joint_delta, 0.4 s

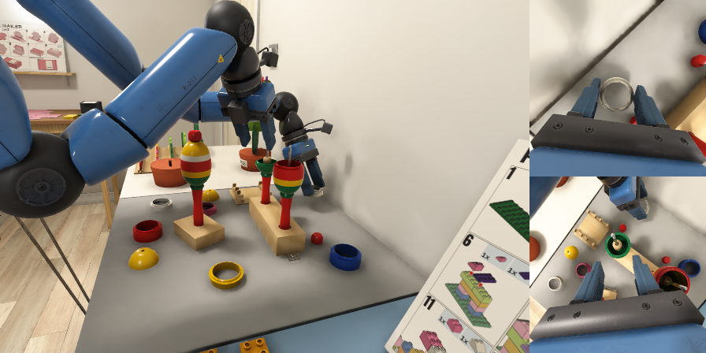R joints -24 16 114 12 -101 162, 525 31 203, 34 37 -86, 73 -68 0, 47. L joints -3 36 55 22 -73 127, 704 101 55, 28 -38 -88, -80 -60 0, 55. Torso joints 694. Base. Camera 347 -536 339, 31 89 -34, 95 -31 4

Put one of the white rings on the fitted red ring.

R594363635556511430528 L463457723478343599492 B500500500
